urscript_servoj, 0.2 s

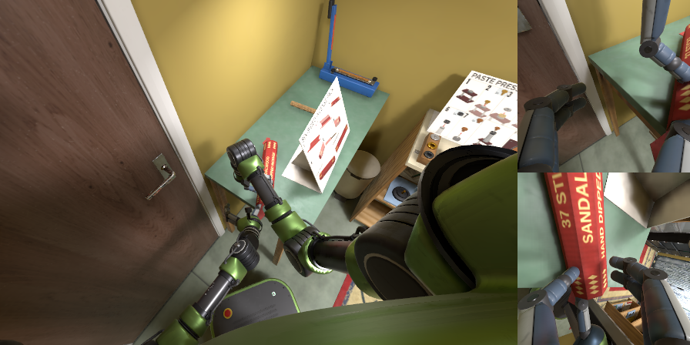R joints -13 11 97 2 -106 128, 479 -191 897, -25 -56 -79, -32 -72 61, 44, tips 0 -44 146, 12 16 146, -12 17 147. L joints -56 -9 91 -48 -29 146, 465 -63 851, 92 18 -35, 8 -96 -27, 121, tips 0 105 125, 12 -33 147, -12 -33 147. Torso joints 668. Base. Head -20 57. Camera 95 -22 1660, 51 -19 -84, -34 -94 0
servoj([-0.2319, 0.1857, 1.6938, 0.0335, -1.8536, 2.2335]) # right
rq_move(167) # right
set_thumb([0.000, -0.044, 0.146]) # right
set_index([0.012, 0.016, 0.146]) # right
set_middle([-0.012, 0.017, 0.147]) # right
servoj([-0.9738, -0.1627, 1.5938, -0.8308, -0.5019, 2.5504]) # left
rq_move(11) # left
set_thumb([0.000, 0.105, 0.125]) # left
set_index([0.012, -0.033, 0.147]) # left
set_middle([-0.012, -0.033, 0.147]) # left
set_torso([0.668])
set_base([0.000, 0.000, 0.0000])
set_head([-0.3506, 0.9986])

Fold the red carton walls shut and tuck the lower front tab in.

servoj([-0.2219, 0.1802, 1.6967, 0.0333, -1.8520, 2.2278]) # right
rq_move(198) # right
set_thumb([0.000, -0.039, 0.146]) # right
set_middle([-0.012, 0.016, 0.147]) # right
servoj([-1.0341, -0.1187, 1.5232, -0.9353, -0.6550, 2.6214]) # left
rq_move(42) # left
set_thumb([0.000, 0.100, 0.130]) # left
set_middle([-0.012, -0.032, 0.147]) # left
set_torso([0.667])
set_base([0.000, 0.000, 0.0001])
set_head([-0.3524, 0.9986])
